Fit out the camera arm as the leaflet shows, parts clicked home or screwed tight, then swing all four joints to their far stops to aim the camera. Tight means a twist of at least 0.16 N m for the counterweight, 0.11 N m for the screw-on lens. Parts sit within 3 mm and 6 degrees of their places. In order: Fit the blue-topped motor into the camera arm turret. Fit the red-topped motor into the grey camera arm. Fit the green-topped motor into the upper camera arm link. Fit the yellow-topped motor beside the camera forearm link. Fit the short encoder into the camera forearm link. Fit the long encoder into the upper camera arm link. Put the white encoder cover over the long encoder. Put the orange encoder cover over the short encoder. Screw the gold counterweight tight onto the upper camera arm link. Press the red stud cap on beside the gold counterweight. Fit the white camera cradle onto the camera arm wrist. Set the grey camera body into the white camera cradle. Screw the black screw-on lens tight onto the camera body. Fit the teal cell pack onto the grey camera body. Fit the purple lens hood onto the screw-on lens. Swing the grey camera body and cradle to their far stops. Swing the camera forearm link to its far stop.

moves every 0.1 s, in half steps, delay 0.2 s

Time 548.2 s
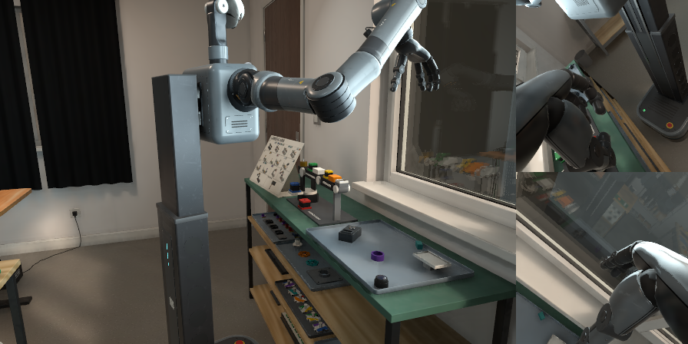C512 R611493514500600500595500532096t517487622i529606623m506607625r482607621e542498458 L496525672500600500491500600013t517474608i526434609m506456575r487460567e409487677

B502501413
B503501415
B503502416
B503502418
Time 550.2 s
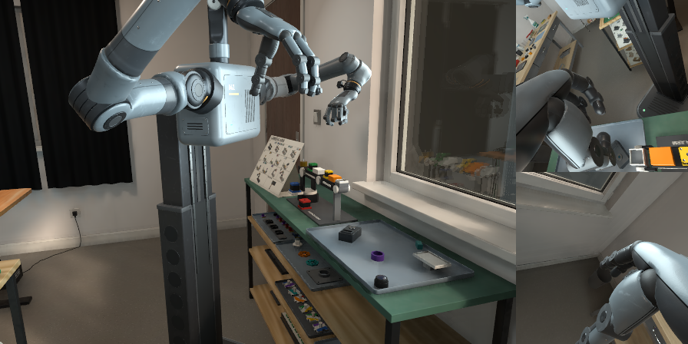C512 R510493407500600500579500439096t517487622i529606623m506607625r482607621e422497433 L576525591500600501578499563013t517474608i526434609m506456575r487460567e534487664

R501498502 L500500503 B500502489
B500502496
hold
hold
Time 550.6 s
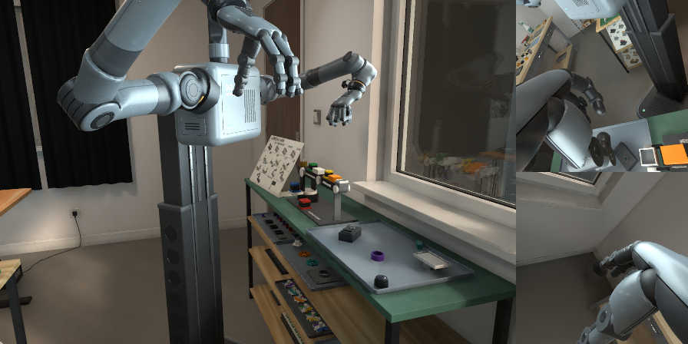C512 R503492405500600500576500435096t517487622i529606623m506607625r482607621e416497435 L578525585500600501580499559013t517474608i526434609m506456575r487460567e539487660

hold
hold
hold
R500502500 B500500500
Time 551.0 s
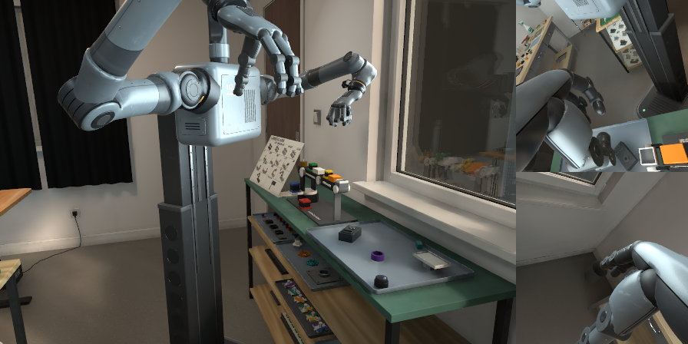C512 R504492405500600500576500436096t517487622i529606623m506607625r482607621e416497435 L578525586500600501580499559013t517474608i526434609m506456575r487460567e539487660

R500510500e500510500 L500510500e500510500
R500526500e500526500 L500528500e500528500
R500542500e500542500 L500542500e500540500
R500552500e498550501 L500550500e500546500
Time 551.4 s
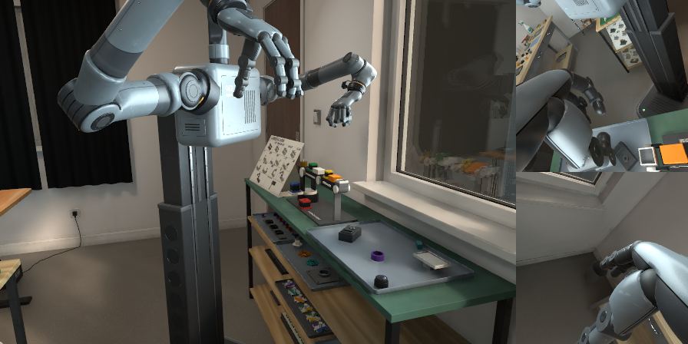C512 R503494405500600500576500436096t517487622i529606623m506607625r482607621e416498435 L578527586500600501580499560013t517474608i526434609m506456575r487460567e539488660

R500554500e498552501 L500554500e500548500
R500548500e500548500 L500550500e500546500
R500544500e500544500 L500546500e500546500
R500538500e500540500 L500538500e500542500
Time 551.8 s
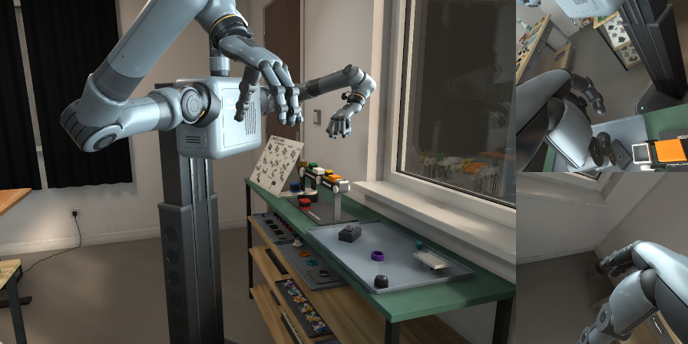C512 R504505405500600500576500436096t517487622i529606623m506607625r482607621e415508435 L578538586500600501580499560013t517474608i526434609m506456575r487460567e539497660

R500526500e502530499 L500524500e500536500
hold
hold
R498498501
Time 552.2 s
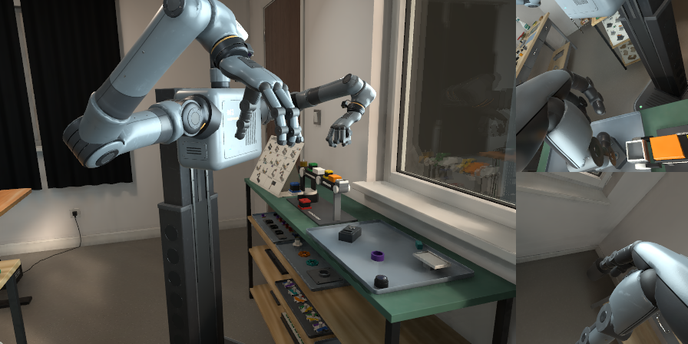C512 R504512405500600500576500436096t517487622i529606623m506607625r482607621e416516435 L578545586500600501580499559013t517474608i526434609m506456575r487460567e539506660

L498502501
hold
L504506505502500499500
L514520517506498498500
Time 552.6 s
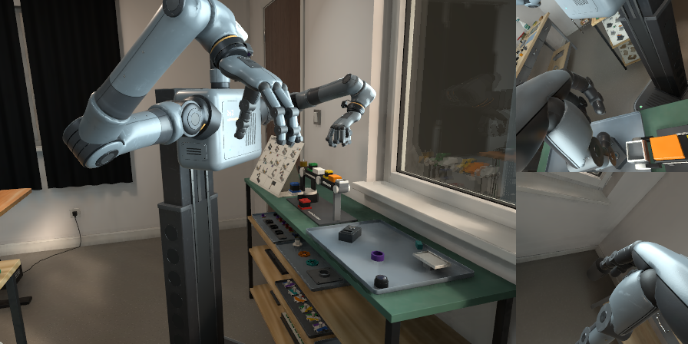C512 R503512405500600500576500436096t517487622i529606623m506607625r482607621e416516435 L578544586500600501580499559013t517474608i526434609m506456575r487460567e539507660

L527536530510498497500
L538550544513498494500
L544560552516496495500e505486496
L545564553518496493500e509480493
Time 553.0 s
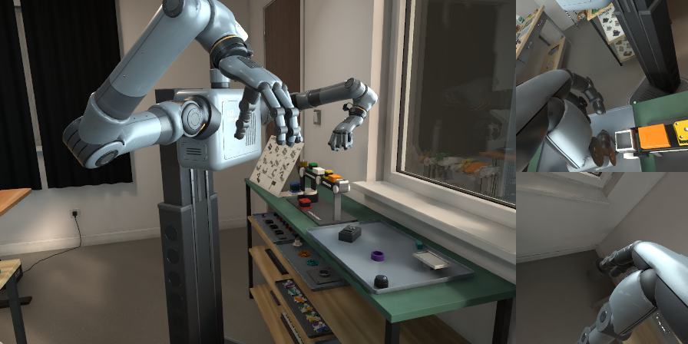C512 R503512405500600500576500436096t517487622i529606623m506607625r482607621e416516435 L582550590502600506580495560013t517474608i526434609m506456575r487460567e539507660

L545564553518498493500e513478490
L547562552518498493500e516480488
L545562556518498493500e518494488
L540562560519498495500e517516492
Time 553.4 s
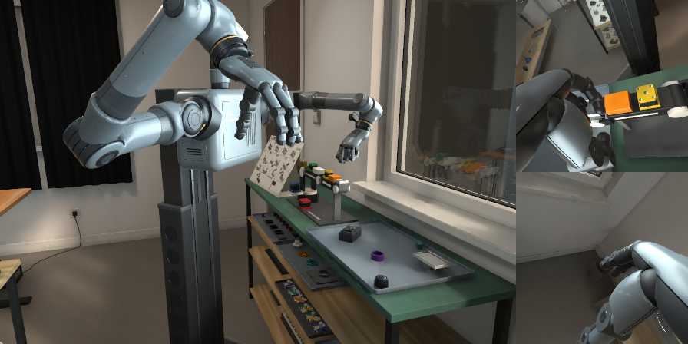C512 R503512405500600500576500436096t517487622i529606623m506607625r482607621e416517435 L592564602505598518578484561013t517474608i526434609m506456575r487460567e541503658

L531558565520502497500
L519554572523508497500
L506548577526510500500
L495542581528514503500
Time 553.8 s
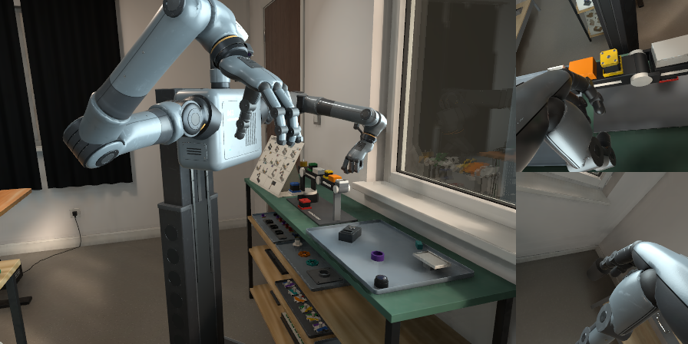C512 R504512405500600500576500436096t517487622i529606623m506607625r482607621e416516435 L600577616508594532577474558013t517474608i526434609m506456575r487460567e544505656

L489538583528516503500
L488538584528516503500
L486538585528516503500
L485538584528516503500
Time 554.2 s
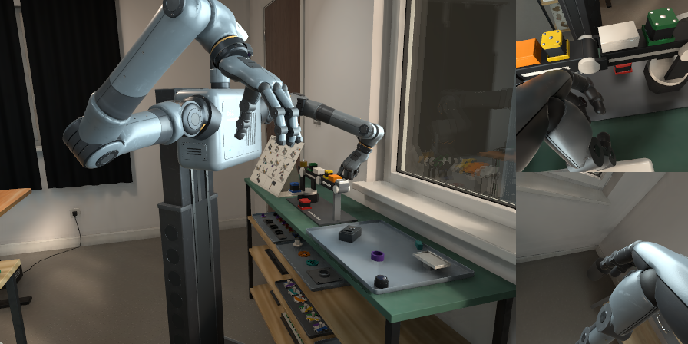C512 R503512405500600500576500436096t517487622i529606623m506607625r482607621e416516435 L599585635510586550583465544013t517474608i526434609m506456575r487460567e544507657

L483538585528516500500
L485538587529516498500
L485538587527516499500
L483538585526516500500
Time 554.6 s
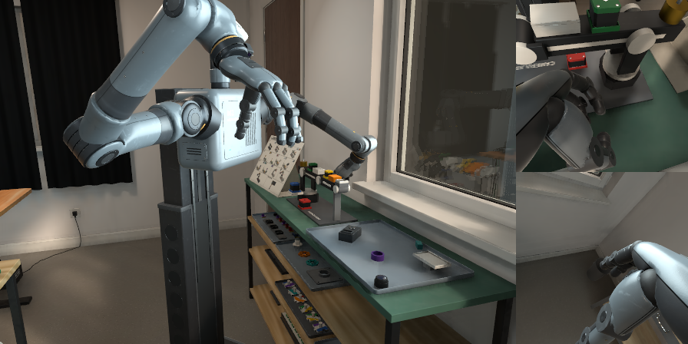C512 R503512405500600500576500436096t517487622i529606623m506607625r482607621e416516435 L596594654516574565587459526013t517474608i526434609m506456575r487460567e542508658

L479538583523514500500
L474538582513512500500
L470534575502508503500
L473524560497504505500
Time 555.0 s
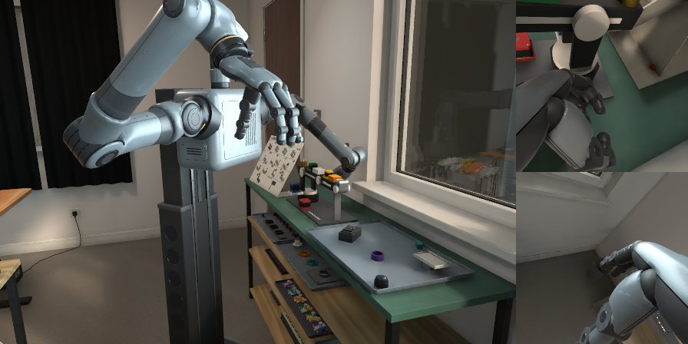C512 R503512405500600500576500436096t517487622i529606623m506607625r482607621e416516435 L593601673523562575589456509013t517474608i526434609m506456575r487460567e540510659

L480514539494502505500
L489506519
hold
hold
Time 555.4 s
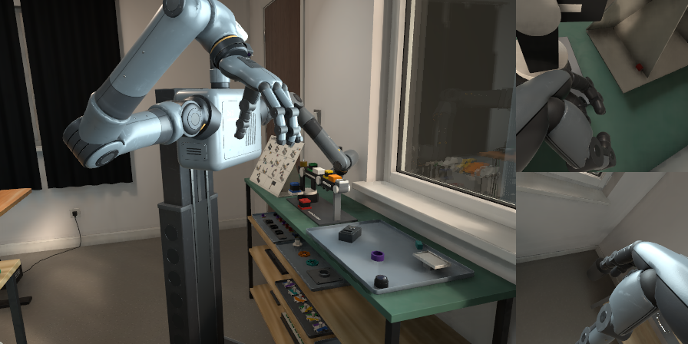C512 R503512405500600500576500436096t517487622i529606623m506607625r482607621e416516435 L588606685523564573591459507013t517474608i526434609m506456575r487460567e538508660

hold
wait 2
L499502498
hold
hold
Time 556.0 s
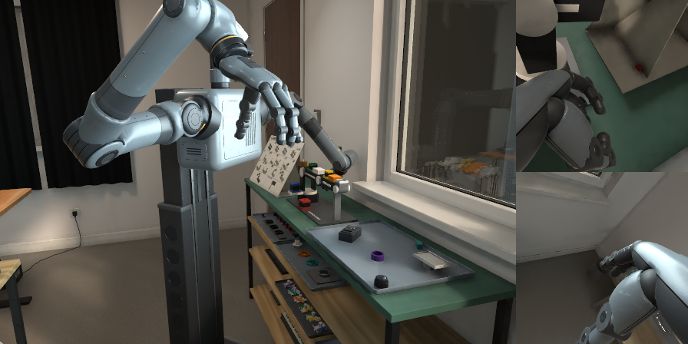C512 R503512405500600500576500436096t517487622i529606623m506607625r482607621e416516435 L588606684523564573591459507013t517474608i526434609m506456575r487460567e538507660

hold
L489506519494500505500
L474514538487500510500
L464518554484498512500
L458518559482496512500
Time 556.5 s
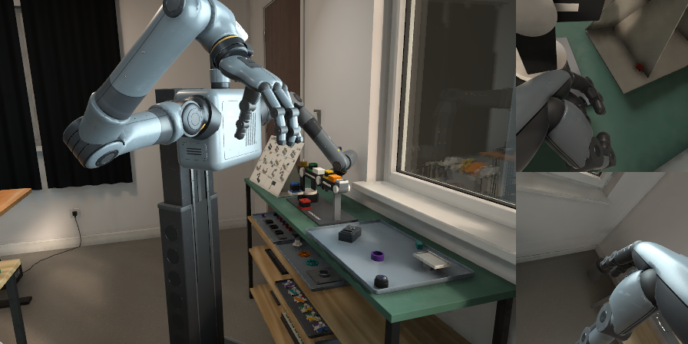C512 R503512405500600500576500435096t517487622i529606623m506607625r482607621e416516435 L587607686522566572591460508013t517474608i526434609m506456575r487460567e538507661

L453516560480492513500
L450512556478490515500
L445508549478486515500
L439504546480480513500
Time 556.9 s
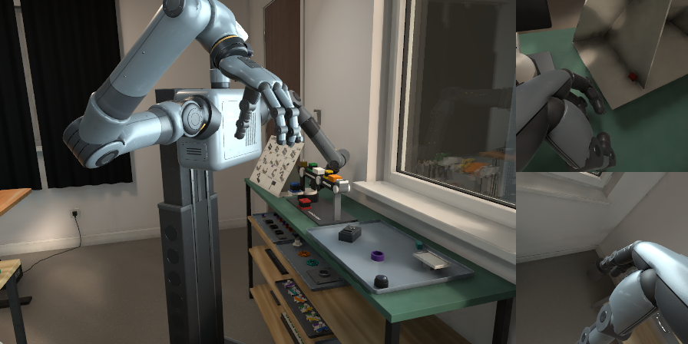C512 R503512405500600500576500436096t517487622i529606623m506607625r482607621e416516435 L578611697514576563594470515013t517474608i526434609m506456575r487460567e536506661

L437500543480476513500
L436498538480476511500
L442498533482478509500
L454498526485482507500
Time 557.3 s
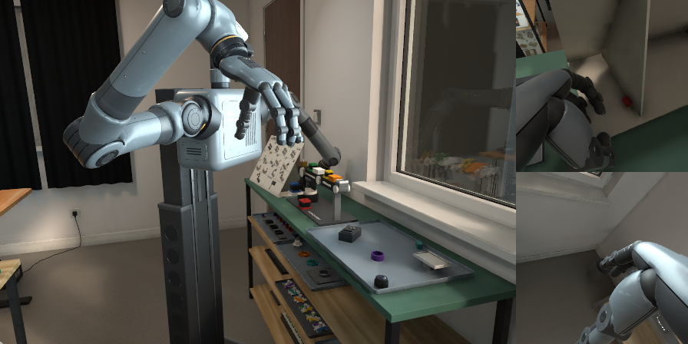C512 R503512405500600500576500436096t517487622i529606623m506607625r482607621e416516435 L565613707498586551593484532013t517474608i526434609m506456575r487460567e534507663

L474498516
hold
L500500500501500502500
hold
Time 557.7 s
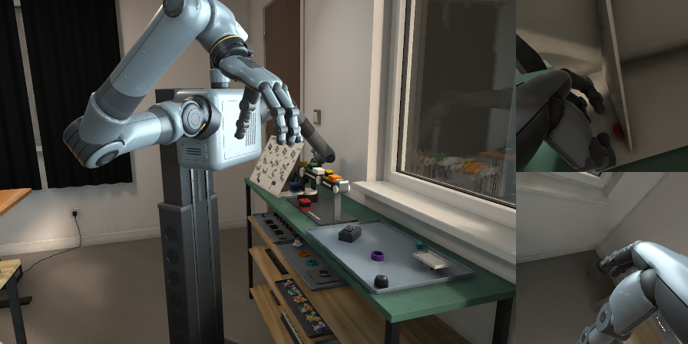C512 R503512405500600500576500436096t517487622i529606623m506607625r482607621e416516435 L555613712488591540589492544013t517474608i526434609m506456575r487460567e531510664

hold
hold
hold
L501514507500496500500
L500528513500492497500
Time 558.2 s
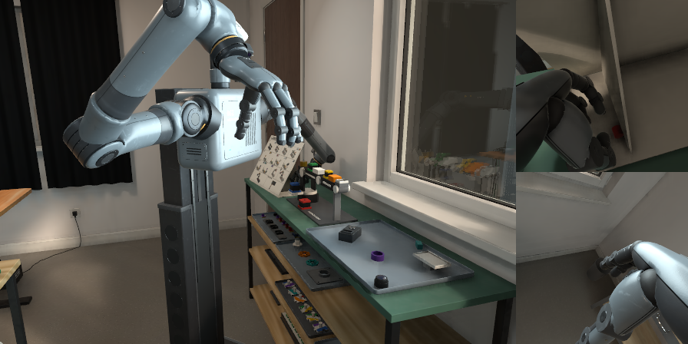C512 R503512405500600500576500436096t517487622i529606623m506607625r482607621e416516435 L555613712488591541589492544013t517474608i526434609m506456575r487460567e532510664

L497532512
L497530512500496500500
L497526512500498500500
L497522510
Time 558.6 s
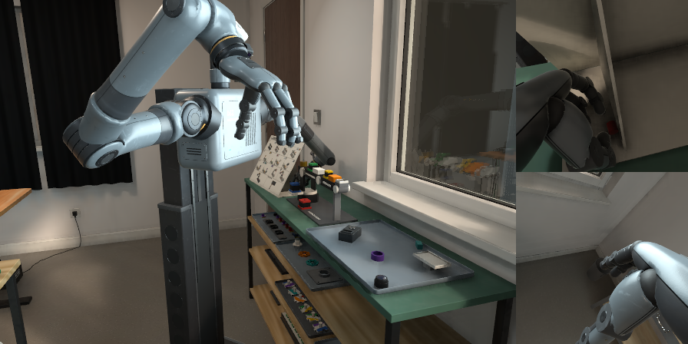C512 R503512405500600500576500436096t517487622i529606623m506607625r482607621e416516435 L555618714487591540587491548013t517474608i526434609m506456575r487460567e531517664

L498512507
hold
hold
hold
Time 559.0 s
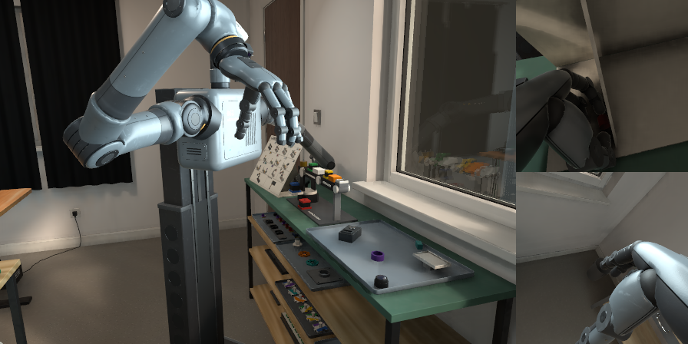C512 R503512405500600500576500436096t517487622i529606623m506607625r482607621e416516435 L554622716486591540587492549013t517474608i526434609m506456575r487460567e531524663

L500502500
L500504500
L499504498
Lt500499500
Lt500499500
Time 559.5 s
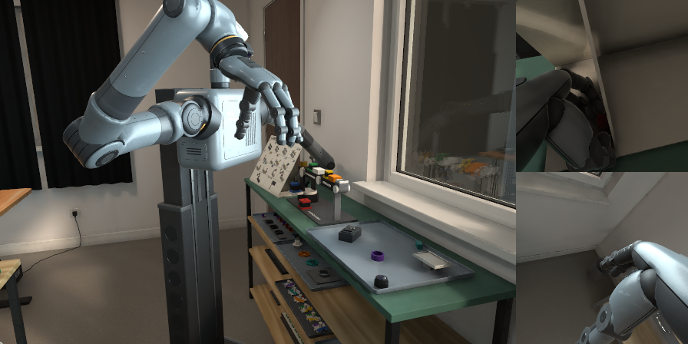C512 R503512405500600500576500436096t517487622i529606623m506607625r482607621e416516435 L554622716487591540587492549013t517474608i526434609m506456575r487460567e531525662

L500502500
Lt500497500i500503500
Lt500495500i500505500
L500500500
Li500505500
Li500505500
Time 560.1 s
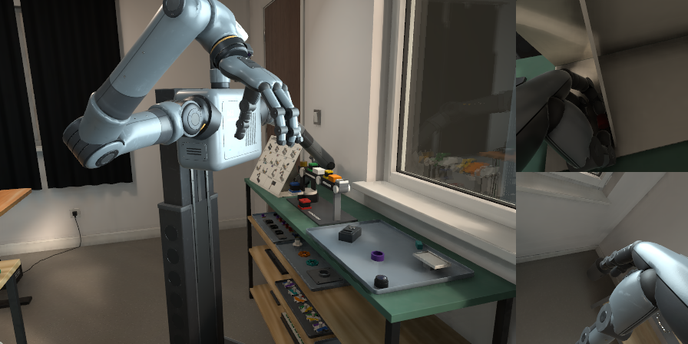C512 R503512405500600500576500436096t517487622i529606623m506607625r482607621e416516435 L554623716487591540587491549009t517472607i525436609m506456575r487460567e531525662

Li500505500
Lt500498501i500505500
Lt500500499i500502499
Lt501497499i500504497m500500497r500500497
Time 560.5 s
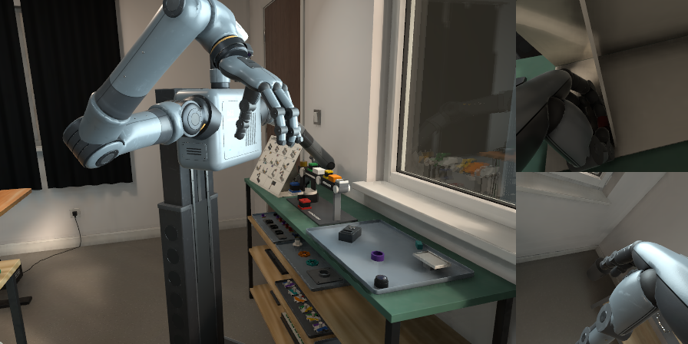C512 R503512405500600500576500436096t517487622i529606623m506607625r482607621e416516435 L554622716487591540587492549003t517469607i525442609m506456575r487460567e531524663

L500500500t501496498i500505496
L500496500t501498499i500502498m500500497r500500497
L502488496t500497499i500504498m500500497r500500497
L504482489m500500497r500500497
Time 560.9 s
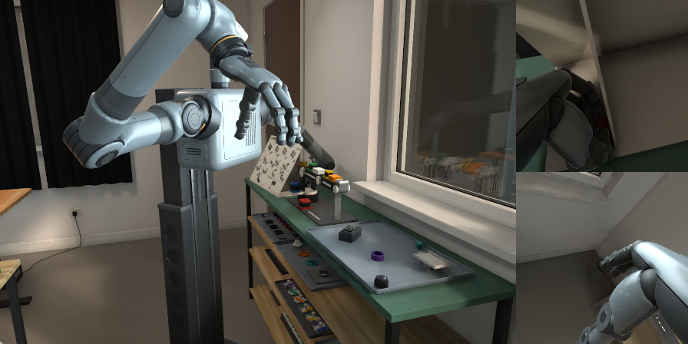C512 R503512405500600500576500436096t517487622i529606623m506607625r482607621e416516435 L554622716487591540587492549003t518469607i525443609m506456573r487460565e531524663

L506478488m500500497r500500497
L504480486m500500497r500500497
L502486493
L500496497
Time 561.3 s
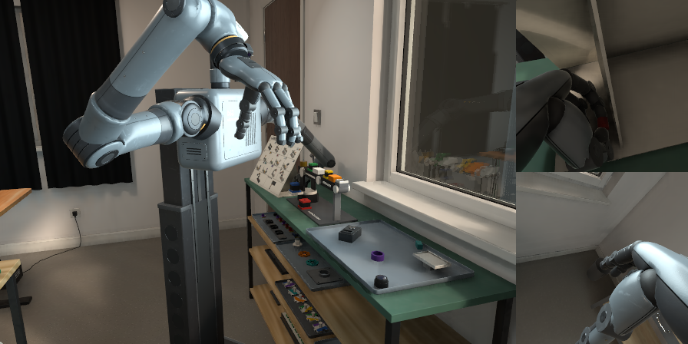C512 R503512405500600500576500436096t517487622i529606623m506607625r482607621e416516435 L555619714487591540587491548003t517469607i525443609m506456569r487460561e531520663

Lm500500498r500498499
hold
L502496499
L508484488503500498500
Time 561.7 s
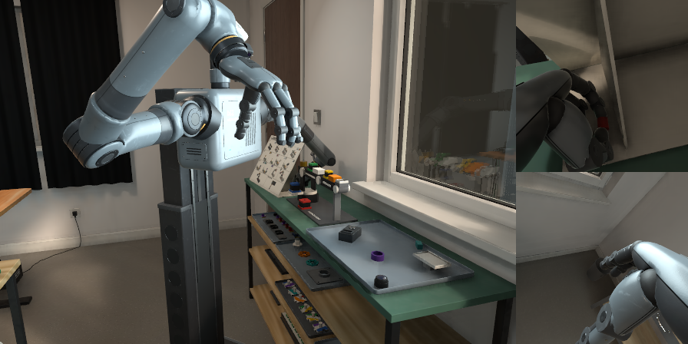C512 R503512405500600500576500436096t517487622i529606623m506607625r482607621e416516435 L555618713487591540587491548003t517469607i525443609m506456567r487459559e531518664

L518474481508502494500
L531478478514502489500
L542488476520504484500
L550496476525504480500e521460488
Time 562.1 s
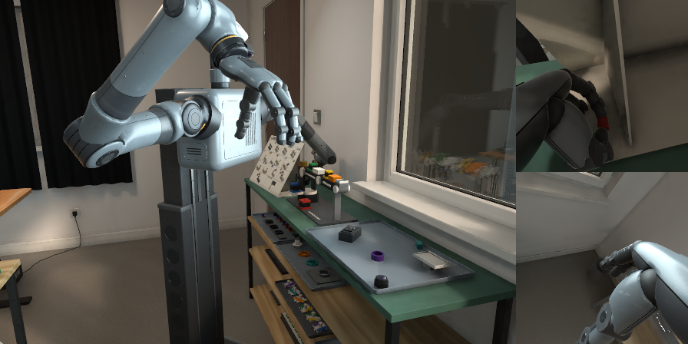C512 R503512405500600500576500436096t517487622i529606623m506607625r482607621e416516435 L557615712489590542587488548003t517469607i525443609m506456566r487458559e531512664

L552498476527504479500e522464485
L554496478525504477500e515476490
L554496478525504477500
L554498475527504479500t501497500
